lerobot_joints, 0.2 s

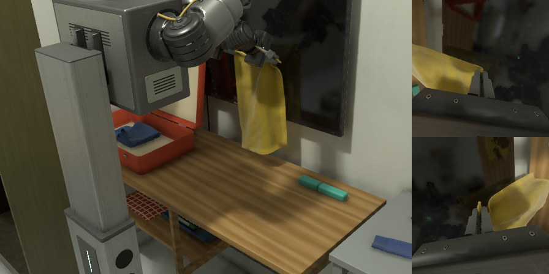R joints 114 0 -128 120 -73 -45 124, 585 -96 1214, 82 0 -57, -57 0 -82, 7. L joints 114 -4 -132 121 -76 -48 132, 584 95 1214, 85 0 -53, 53 0 85, 4. Torso joints 940. Base. Camera -670 -1122 1727, 60 67 -44, 72 -69 -7
{"right_j1.pos": 114.0, "right_j2.pos": -0.1, "right_j3.pos": -128.3, "right_j4.pos": 120.1, "right_j5.pos": -73.2, "right_j6.pos": -45.4, "right_j7.pos": 124.2, "right_grip.pos": 6, "left_j1.pos": 114.4, "left_j2.pos": -4.4, "left_j3.pos": -132.1, "left_j4.pos": 120.7, "left_j5.pos": -75.7, "left_j6.pos": -48.3, "left_j7.pos": 131.7, "left_grip.pos": 4, "t1.pos": 940.4, "forward.pos": 0.0, "left.pos": 0.0, "turn_left.pos": 0.0}

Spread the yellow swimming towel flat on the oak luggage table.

{"right_j1.pos": 114.0, "right_j2.pos": -0.1, "right_j3.pos": -128.3, "right_j4.pos": 120.1, "right_j5.pos": -73.2, "right_j6.pos": -45.5, "right_j7.pos": 124.2, "right_grip.pos": 7, "left_j1.pos": 114.4, "left_j2.pos": -4.4, "left_j3.pos": -132.1, "left_j4.pos": 120.8, "left_j5.pos": -75.7, "left_j6.pos": -48.2, "left_j7.pos": 131.9, "left_grip.pos": 0, "t1.pos": 940.4, "forward.pos": 0.0, "left.pos": 0.0, "turn_left.pos": 0.0}
